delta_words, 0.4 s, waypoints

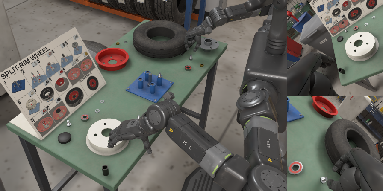R 247 873 1356, -1 100 0, -92 0 39, 10, tips 15 29 125, 15 65 126, 7 43 74, -9 40 66, -21 39 59. L -38 772 634, 0 100 0, 92 0 -39, 96, tips 15 12 123, 21 -106 124, 4 -106 125, -13 -107 122, -28 -104 102. Base. Camera 940, 0 66 75, 100 0 0

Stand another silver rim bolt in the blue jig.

R right 1 down 42 near 1 close 1t500501500i500500500m500500500r500500500l500500500 L right 0 B500500500
